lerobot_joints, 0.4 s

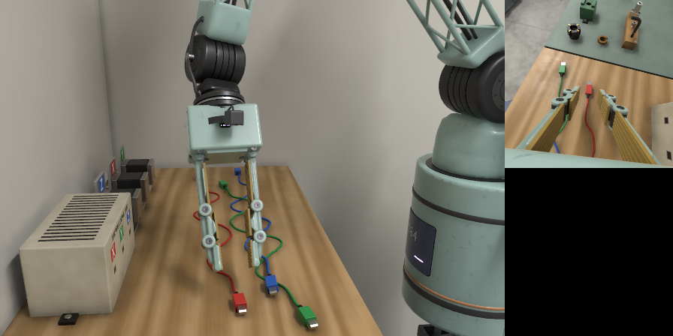R joints -6 36 132 -109 -36 22, 565 244 72, -7 55 -83, 99 12 0, 45. Torso joints 155. Base. Camera 598 881 413, -9 -95 -30, -100 9 0
{"j1.pos": -6.1, "j2.pos": 35.7, "j3.pos": 132.0, "j4.pos": -108.6, "j5.pos": -35.5, "j6.pos": 21.5, "grip.pos": 26, "t1.pos": 154.8, "forward.pos": 0.0, "left.pos": 0.0, "turn_left.pos": 0.0}

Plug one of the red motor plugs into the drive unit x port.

{"j1.pos": -8.0, "j2.pos": 39.0, "j3.pos": 132.0, "j4.pos": -102.3, "j5.pos": -34.3, "j6.pos": 16.1, "grip.pos": 17, "t1.pos": 154.7, "forward.pos": 0.0, "left.pos": 0.1, "turn_left.pos": 0.0}
